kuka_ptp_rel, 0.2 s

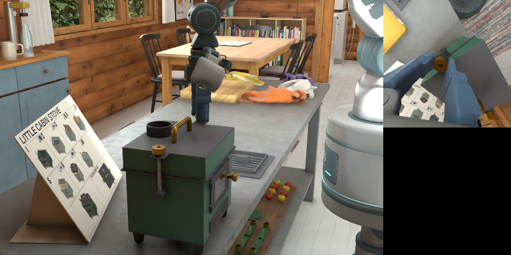R joints -11 26 112 0 41 -6, 519 96 259, 1 0 -100, -29 96 0, 28. Torso joints 241. Base. Camera 479 1291 590, 5 -96 -29, -100 -5 0

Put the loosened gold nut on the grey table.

PTP_REL {A1 0.25, A2 -0.45, A3 0.79, A4 -0.11, A5 -0.19, A6 -25.28}
GRIP(0.9)
